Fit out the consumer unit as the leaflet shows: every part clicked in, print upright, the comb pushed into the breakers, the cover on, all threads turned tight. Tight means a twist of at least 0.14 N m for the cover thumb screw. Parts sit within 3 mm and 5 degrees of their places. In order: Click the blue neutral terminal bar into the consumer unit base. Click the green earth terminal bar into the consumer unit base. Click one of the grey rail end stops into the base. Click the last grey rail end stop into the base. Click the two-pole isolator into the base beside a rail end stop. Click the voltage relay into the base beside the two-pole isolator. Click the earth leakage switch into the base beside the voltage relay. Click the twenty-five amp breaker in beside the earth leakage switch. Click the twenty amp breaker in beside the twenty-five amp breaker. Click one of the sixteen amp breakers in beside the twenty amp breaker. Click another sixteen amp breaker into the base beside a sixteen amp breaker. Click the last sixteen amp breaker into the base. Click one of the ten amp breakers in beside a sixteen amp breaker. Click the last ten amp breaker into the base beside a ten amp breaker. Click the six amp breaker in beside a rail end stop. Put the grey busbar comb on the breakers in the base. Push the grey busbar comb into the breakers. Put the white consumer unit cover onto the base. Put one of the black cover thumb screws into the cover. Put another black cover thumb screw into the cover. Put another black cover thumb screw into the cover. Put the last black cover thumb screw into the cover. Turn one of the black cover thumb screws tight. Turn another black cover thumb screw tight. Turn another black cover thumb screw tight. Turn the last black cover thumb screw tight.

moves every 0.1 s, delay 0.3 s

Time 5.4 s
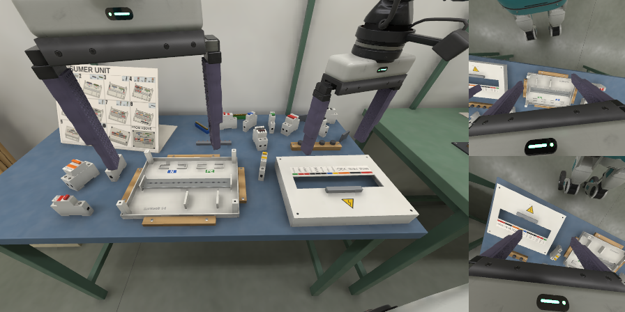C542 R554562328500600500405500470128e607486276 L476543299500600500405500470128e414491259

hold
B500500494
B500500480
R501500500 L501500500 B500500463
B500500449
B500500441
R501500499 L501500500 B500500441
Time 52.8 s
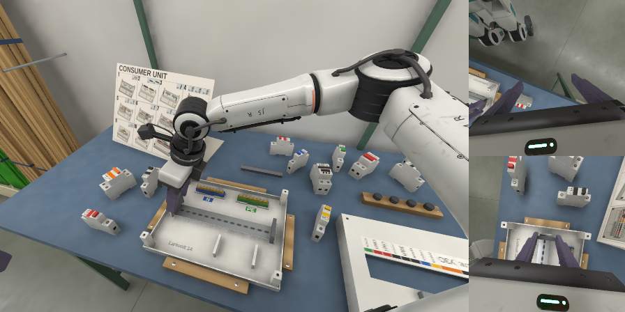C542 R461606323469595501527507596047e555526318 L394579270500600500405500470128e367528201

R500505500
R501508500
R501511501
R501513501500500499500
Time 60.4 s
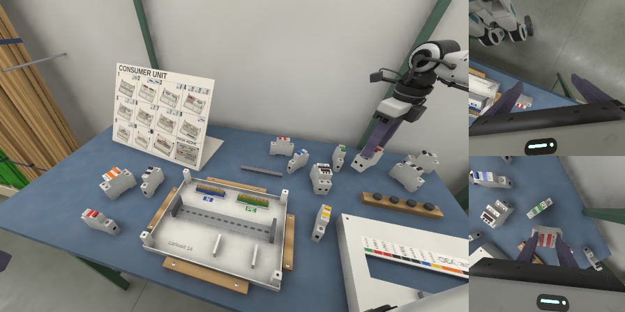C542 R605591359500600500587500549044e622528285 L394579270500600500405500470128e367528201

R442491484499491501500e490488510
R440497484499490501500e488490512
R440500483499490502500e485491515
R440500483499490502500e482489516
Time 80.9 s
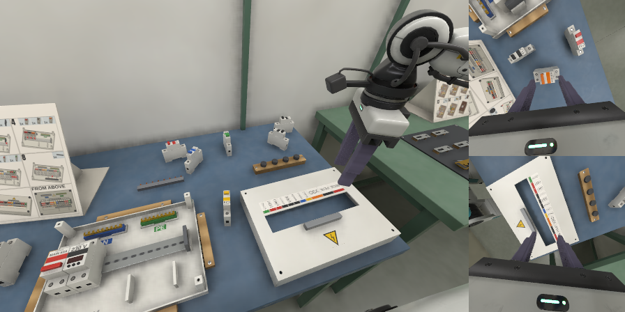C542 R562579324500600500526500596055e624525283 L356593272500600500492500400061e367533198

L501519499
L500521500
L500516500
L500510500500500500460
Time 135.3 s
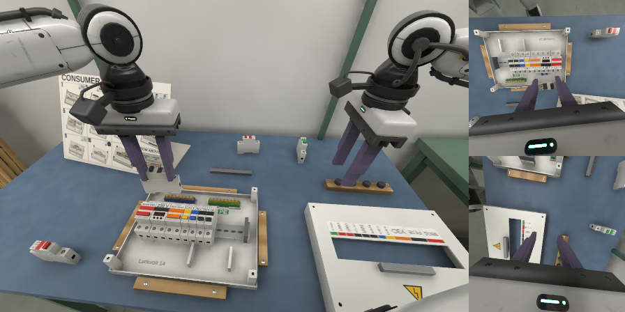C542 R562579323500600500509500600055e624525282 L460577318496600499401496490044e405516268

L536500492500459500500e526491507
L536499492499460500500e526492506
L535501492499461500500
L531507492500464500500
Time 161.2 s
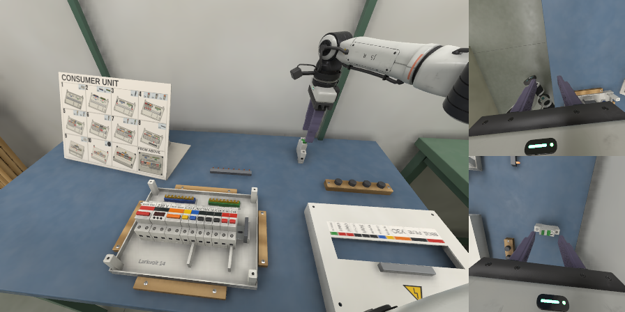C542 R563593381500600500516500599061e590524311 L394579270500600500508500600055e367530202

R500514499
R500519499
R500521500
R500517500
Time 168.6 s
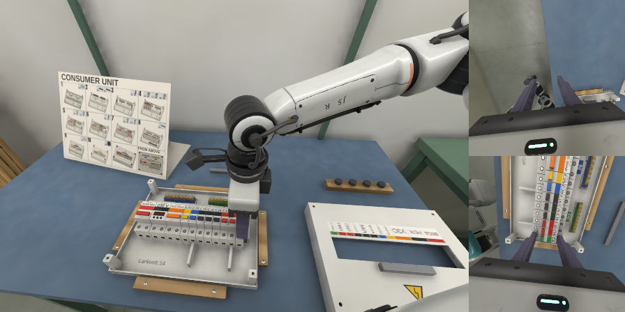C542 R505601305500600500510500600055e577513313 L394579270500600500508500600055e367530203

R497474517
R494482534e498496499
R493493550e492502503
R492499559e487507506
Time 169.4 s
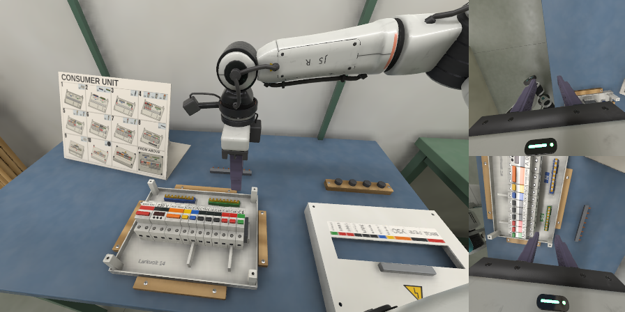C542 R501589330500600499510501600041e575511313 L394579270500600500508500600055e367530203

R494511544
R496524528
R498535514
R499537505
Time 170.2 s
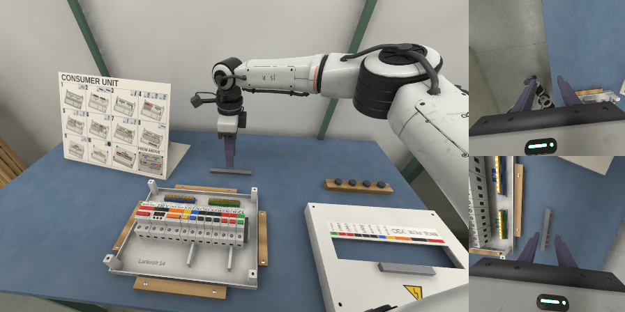C542 R497605361500600499510501600041e557524318 L394579270500600500508500600055e367530202

hold
R500500500
R500500500
R500501500
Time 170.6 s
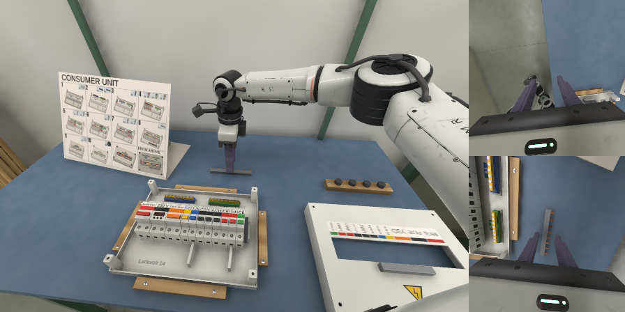C542 R497610361500600500510500600041e557528318 L394579270500600500508500600055e367530202

R500507500
R500514499
R500515499
R500511500500500500460
R500505501
R500502500
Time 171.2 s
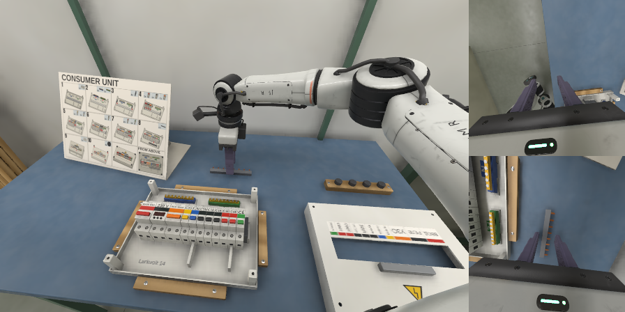C542 R497612361500600500510500600041e557529319 L394579270500600500508500600055e367530203

hold
hold
hold
R500499500
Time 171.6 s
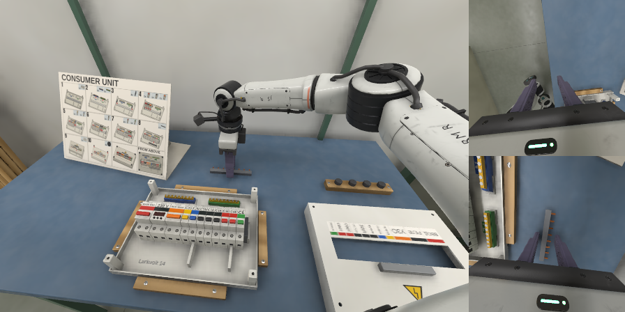C542 R497616361500600500510500600040e557531319 L394579270500600500508500600055e367530202

R500495500
R500488500
R500477500
R500466499
R499458494499500500500
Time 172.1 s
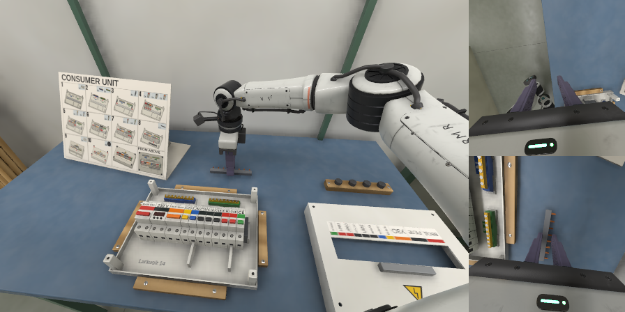C542 R497615360500600500510500600024e557530319 L394579270500600500508500600055e367530202

R498455488
R496463474e509475494
R494475460e514477493
R493487449e513484495
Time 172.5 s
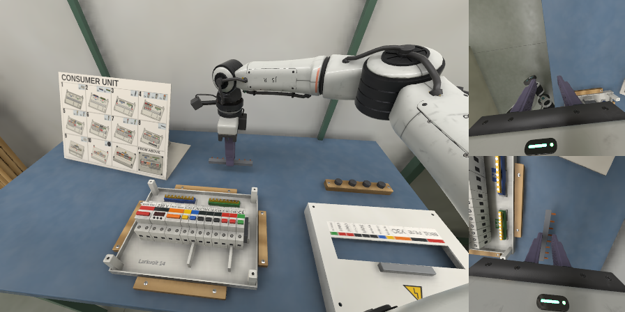C542 R497601359500600500510500600024e559524318 L394579270500600500508500600055e367530202

R492496442e509488496
R491500439e505489496
R490501438e500489496
R490501438
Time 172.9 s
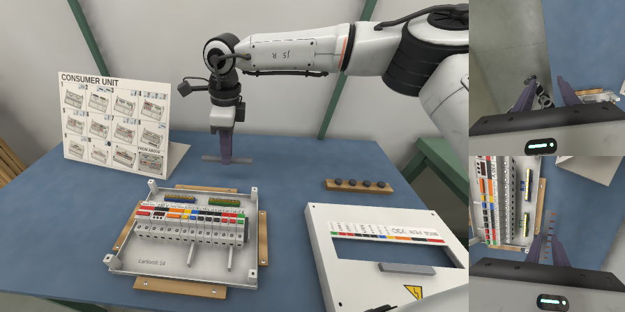C542 R494589343500600501510499600024e564514315 L394579270500600500508500600055e367530203

R490501439
R491504441
R492510446
R493521458
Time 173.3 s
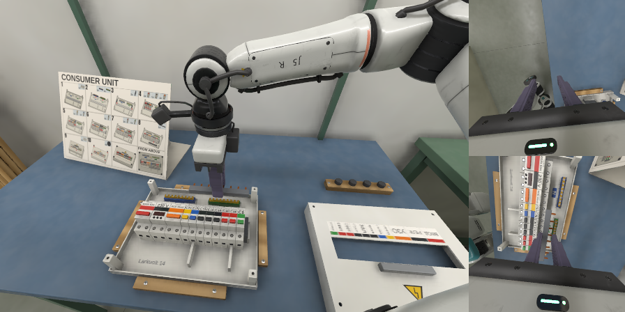C542 R491589319500600501510499600024e564508313 L394579270500600500508500600055e367530203

R495530472e481506502
R497531485
R499527494
R500519498
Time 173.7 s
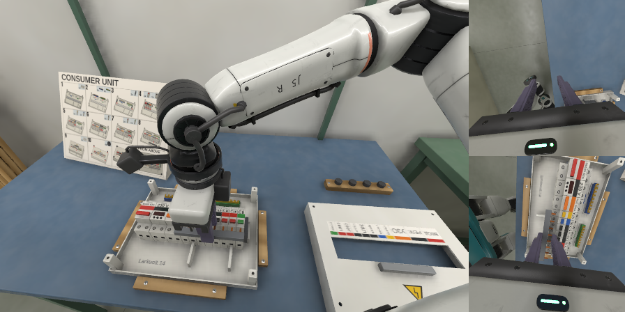C542 R487594293500600500510500600024e557507313 L394579270500600500508500600055e367530203

R500511499
R500505500
hold
hold
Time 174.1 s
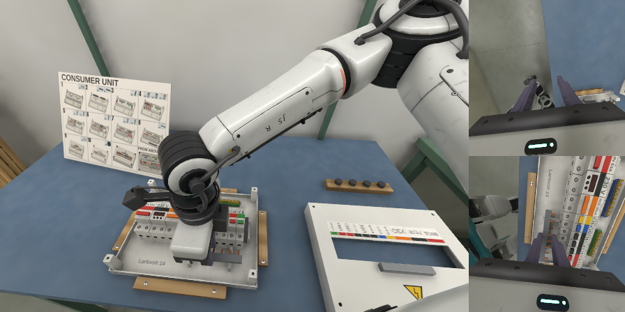C542 R486606289500600499510501600024e552511314 L394579270500600500508500600055e367530202

hold
R500502500
R500504500
R500504500
R500503500501500500510
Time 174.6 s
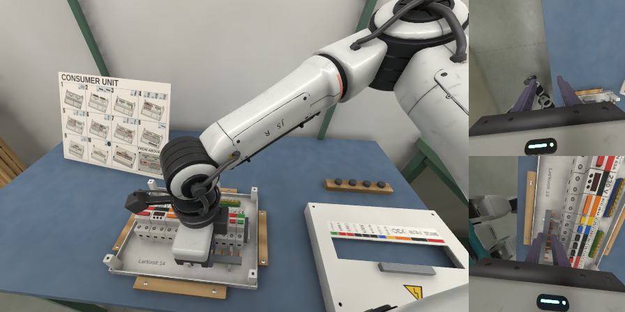C542 R486607289500600500510500600024e551512314 L394579270500600500508500600055e367530203

R500502500501500500507
R500500500500500500500
hold
hold
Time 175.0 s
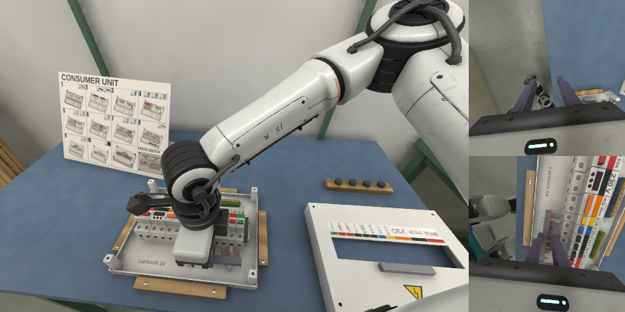C542 R486609289500600500510500600024e551512314 L394579270500600500508500600055e367530202

hold
R500499500
R500493499
R500488497
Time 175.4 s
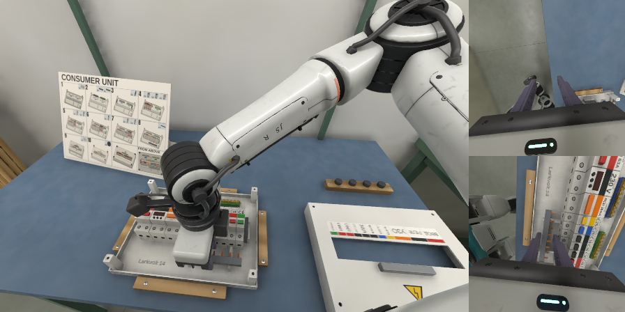C542 R486609289500600500510500600031e551512315 L394579270500600500508500600055e367530203

R499490487
R498495477
R498502476
R498507482
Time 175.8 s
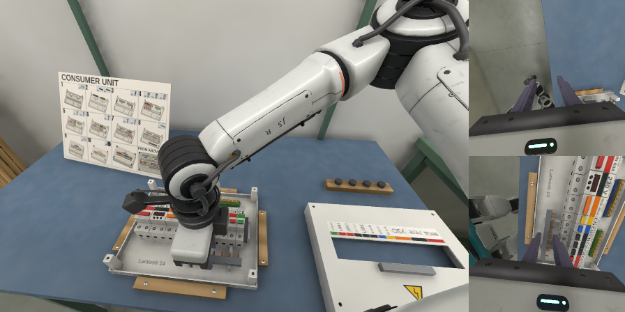C542 R486605288500600500510500600031e551511314 L394579270500600500508500600055e367530203

R499510490
R500509497
R500505500
R500502500
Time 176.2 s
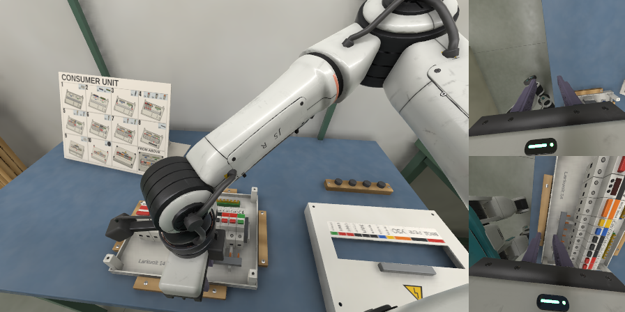C542 R486606279500600501510499600031e546510313 L394579270500600500508500600055e367530203

hold
hold
R500500504
R501500508
R501500509
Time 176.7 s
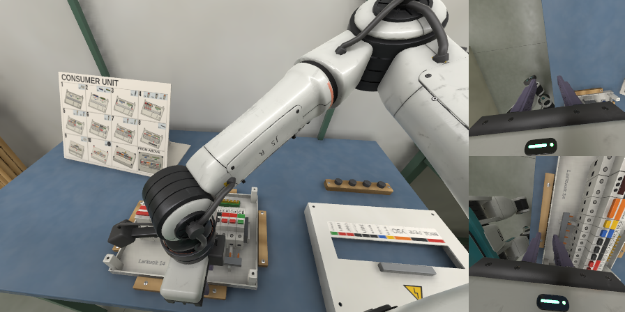C542 R485609278500600500510500600031e545511313 L394579270500600500508500600055e367530203

R501500509
R501500509
R501500509
R501500509e504498500
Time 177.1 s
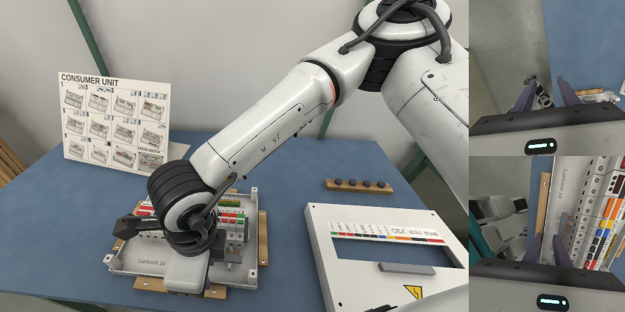C542 R486609281500600500510500600031e546512314 L394579270500600500508500600055e367530203

R501500509
R500500507
R500500505
hold
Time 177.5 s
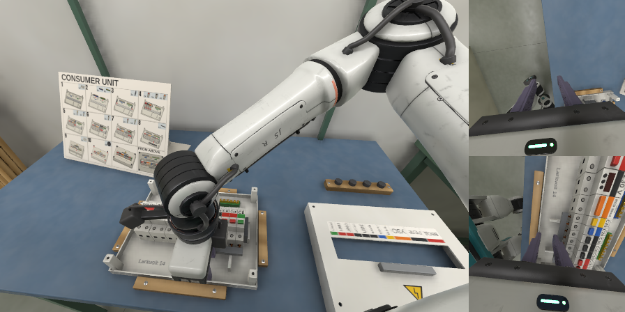C542 R486609285500600500510500600031e549512314 L394579270500600500508500600055e367530202

hold
R500500500
R500499497
R500491500
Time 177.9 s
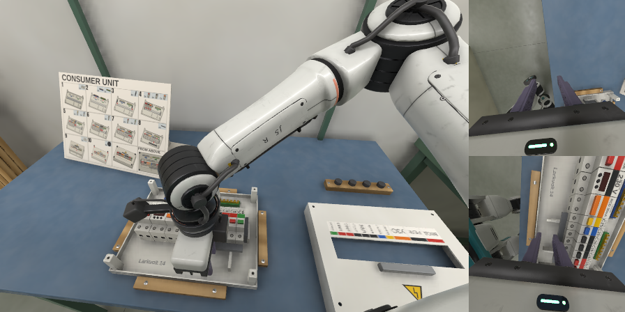C542 R486609286500600499510501600030e550512314 L394579270500600500508500600055e367531203

R500481504
R500468504
R500458502
R500460500
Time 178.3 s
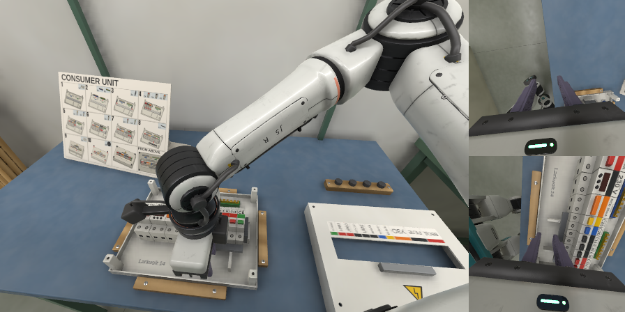C542 R486607286500600500510500600031e550511314 L394579270500600500508500600055e367530202

R500468500
R500478500
R500487500
R500495500
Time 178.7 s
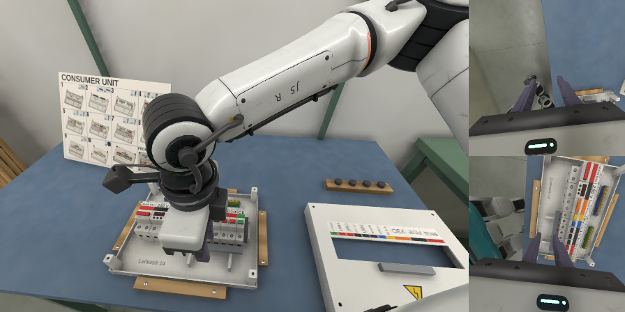C542 R486591287500600500510500600031e555504312 L394579270500600500508500600055e367531203

R500499500
hold
hold
B496500501
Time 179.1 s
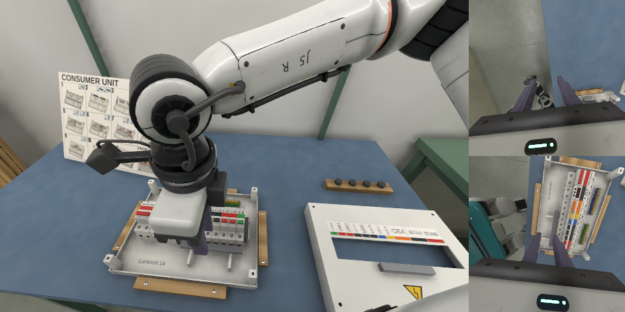C542 R486584287500600500510500600031e556502310 L394579270500600500508500600055e367530203

B484500504
B469500508
B456500512
B449499514
B448499515
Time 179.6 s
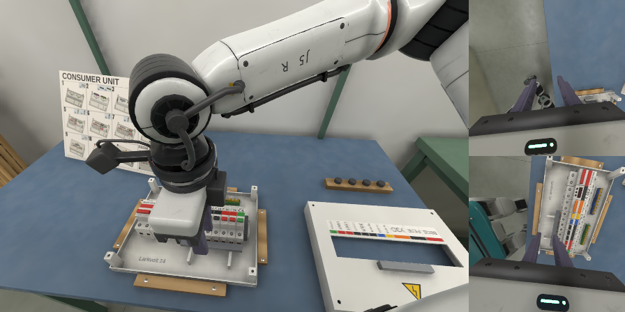C542 R486584287500600500510500600031e556501309 L394579270500600500508500600055e367530202

B453499513
B464500510
B479500506
hold
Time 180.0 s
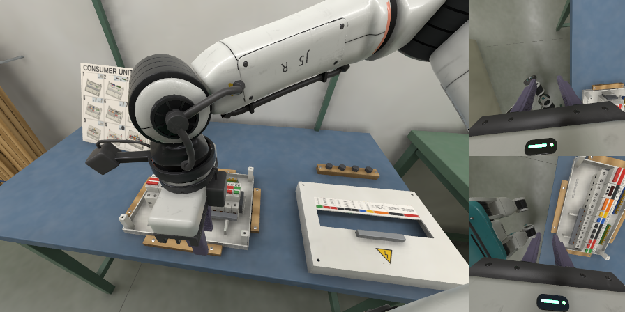C542 R486584287500600500510500600031e556502311 L394579270500600500508500600055e367531203

hold
hold
hold
hold
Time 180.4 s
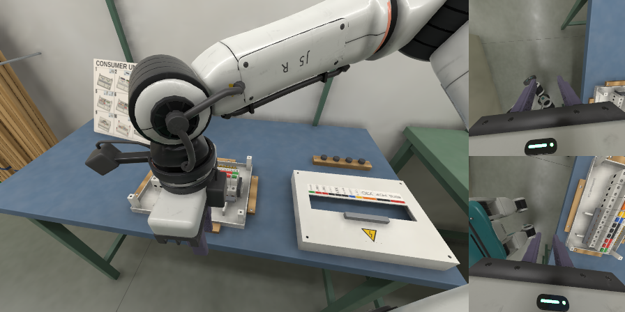C542 R486584287500600501510499600031e556502311 L394579270500600501508499600055e367531203

hold
hold
R499504505
R498508512500501500500
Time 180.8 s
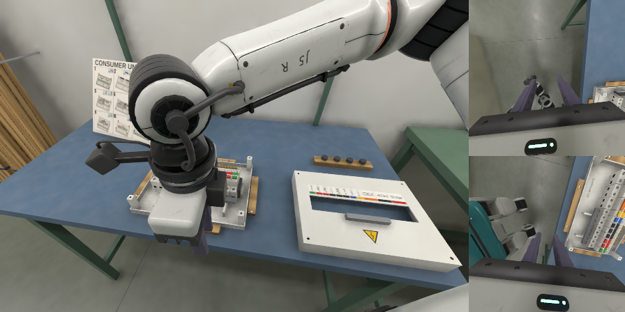C542 R486584287500600500510500600031e556502310 L394579270500600500508500600055e367530203

R496515524500502500500
R494522533500502500500
R493527538500502500500
R493529540500503500500
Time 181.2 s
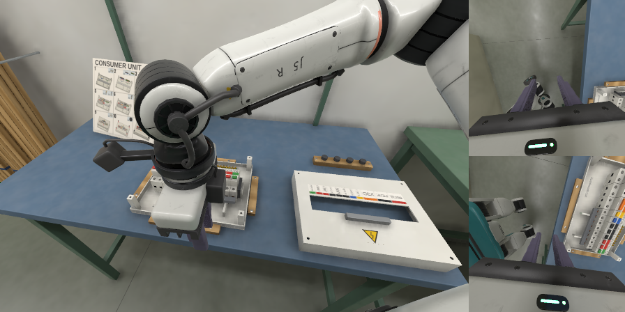C542 R485587291500600500511500599031e556503311 L394579270500600500508500600055e367530203

R494527536
R496524530501502501500
R497520523
R498517517
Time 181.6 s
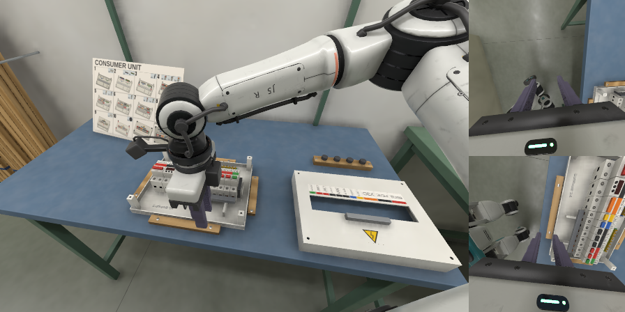C542 R483599308501600499515501599031e555512315 L394579270500600500508500600055e367530202

R499512511
R500507507
R501504506
R501501506
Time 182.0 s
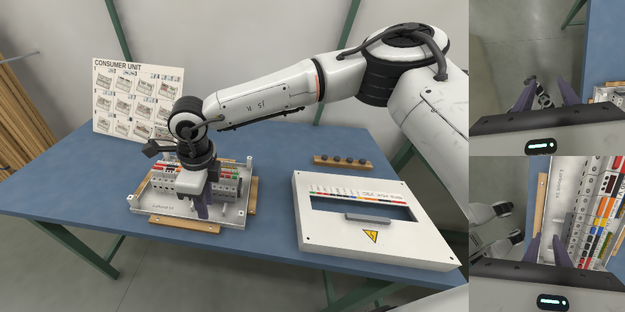C542 R482607317500600499516501599031e554519317 L394579270500600500508500600055e367530202

R501500507
R501499507
R501500506
R501500507
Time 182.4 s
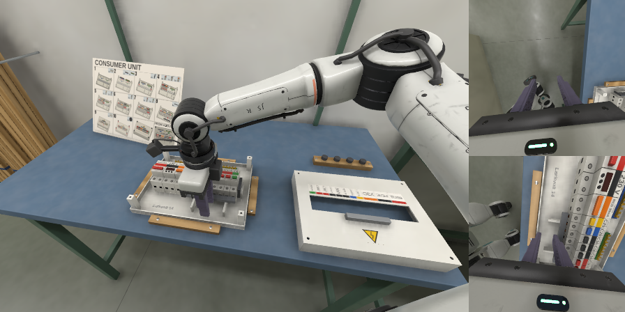C542 R482609320500600500516500599031e554520317 L394579270500600500508500600055e367530202

hold
hold
R500500503e498495499
R500500500
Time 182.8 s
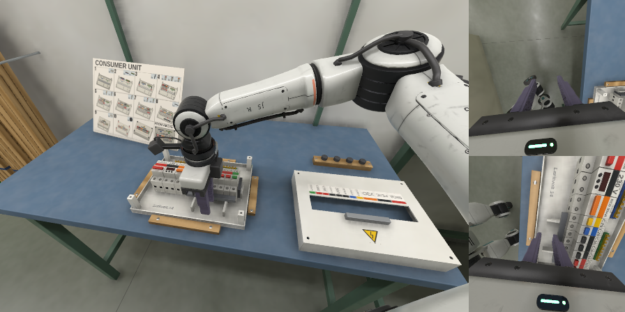C542 R482609321500600499516501599029e554521317 L394579270500600500508500600055e367531203

R499500497
R499500495
hold
R500500498
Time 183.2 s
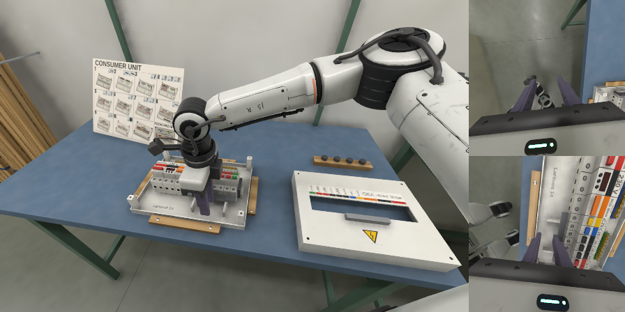C542 R482609320500600499516501599031e554520317 L394579270500600500508500600055e367531202

R500500499
hold
R500498500
R501492500
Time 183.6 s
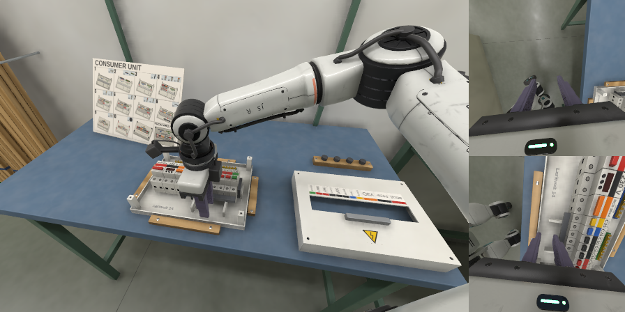C542 R482609319500600500516500599031e554519317 L394579270500600500508500600055e367531202

R503484499500502500500
R509472499500505500500
R519463498500509500500
R533466496500514500500
R544475495499519500540
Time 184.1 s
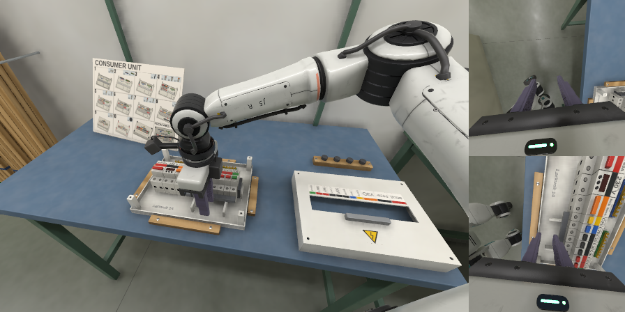C542 R482605319500600500517500599031e555517316 L394579270500600500508500600055e367531202

R550485495499522499540e548487487
R553493494499524499540
R553498494500524499540
R554500494500524499540
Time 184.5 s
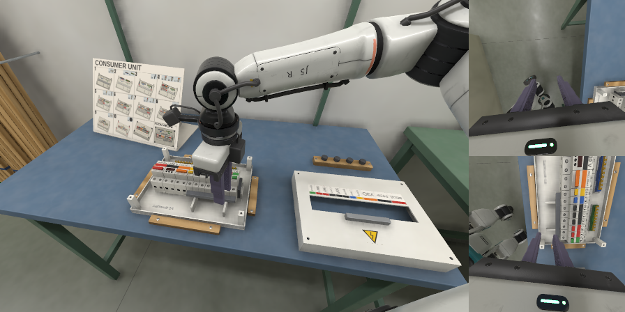C542 R493592318499600501533500594031e570510313 L394579270500600500508500600055e367531202

R554501494499524499540
R554501494499524499524
R554501494499524499500
R555500494499524499500e545520464
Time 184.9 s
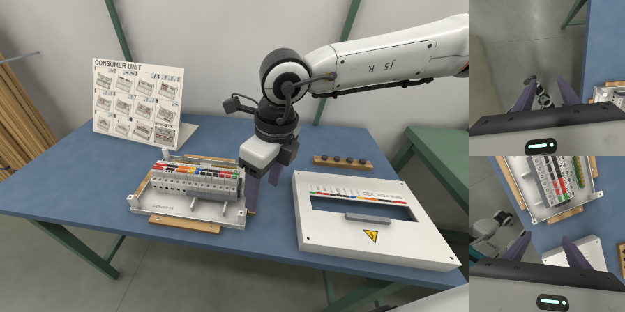C542 R519589315499600501568500573091e593509305 L394579270500600500508500600055e367530202

R555500494500524499500e542524460
R554501494500524499500
R553503494499524499500
R552505494499523498500
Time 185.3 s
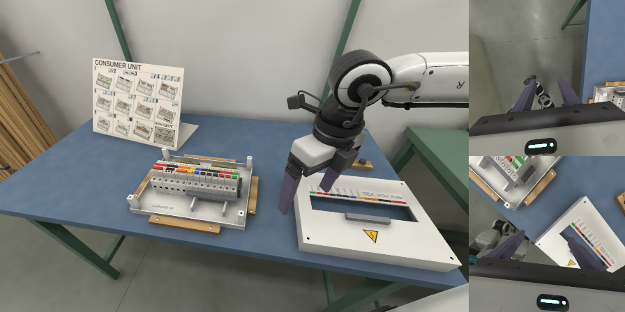C542 R540589313499600500588501548115e616517290 L394579270500600500508500600055e367530202

R547507495499521498500
R540510496500518498500
R530514497500513498500
R521516498499509499500
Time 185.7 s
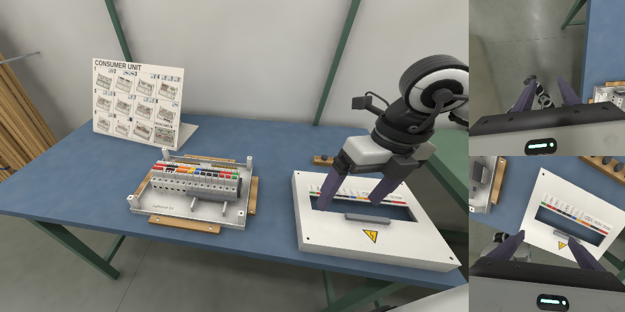C542 R566590309499600500600501508115e631534271 L394579270500600500508500600055e367531202

R513514500500505499500
R506510500500502499500
R501505500
hold
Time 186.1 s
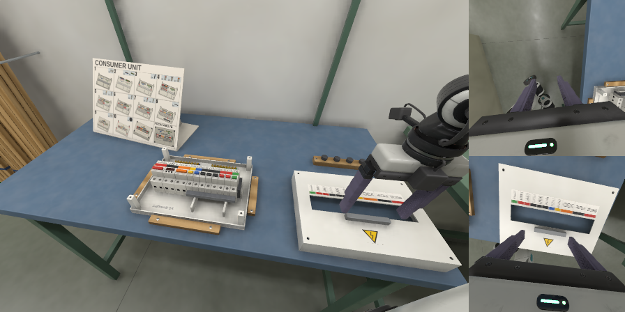C542 R580595308499600500599501487115e634545259 L394579270500600500508500600055e367531202

hold
hold
R501505500
R501510500
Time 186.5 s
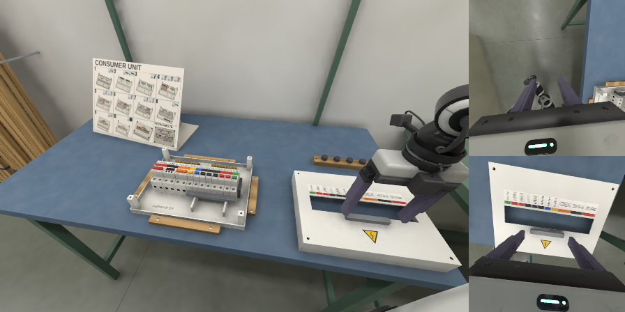C542 R581598308500600500599500485115e634546257 L394579270500600500508500600055e367530202

R500513500
R500513500e502496496
R500511500
R499507500501500500460
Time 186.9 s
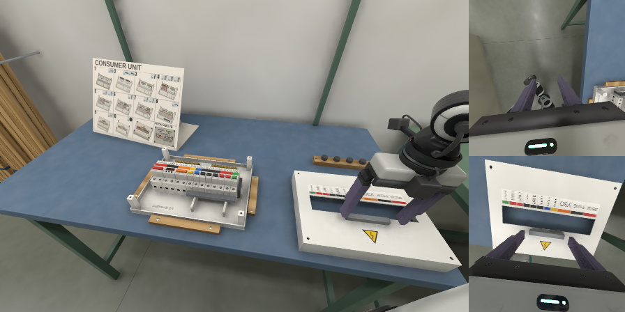C542 R582601308500600500599500485115e635546257 L394579270500600500508500600055e367531202

R500503500501500500460
R500500500500500500460
R500500500500500500460
R500500500500500500490
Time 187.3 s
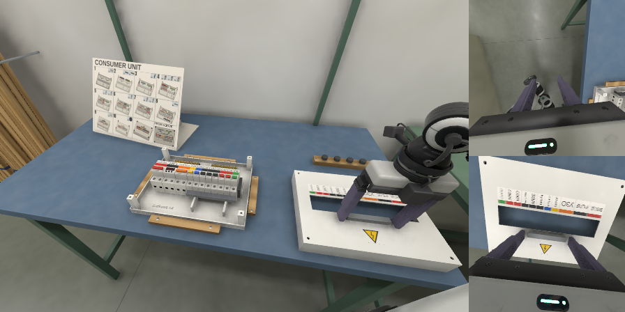C542 R581605308500600500599500485115e635545256 L394579270500600500508500600055e367530202

R500500500500500500490
R500499500500500500490
R500494500
R499486500500499500500
R498474502500498499500
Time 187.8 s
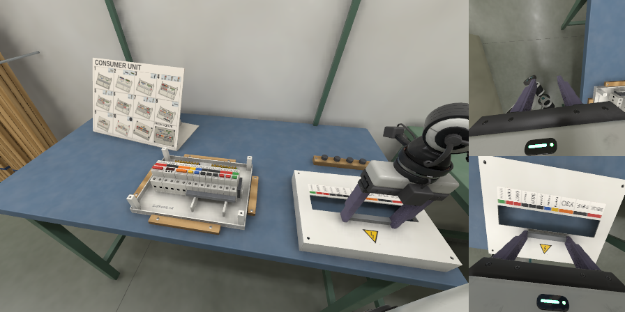C542 R581605308500600500599500485099e635545255 L394579270500600500508500600055e367530203

R495464502500496499500
R491459504501493500500
R486458506501489500500
R480464508500483500500
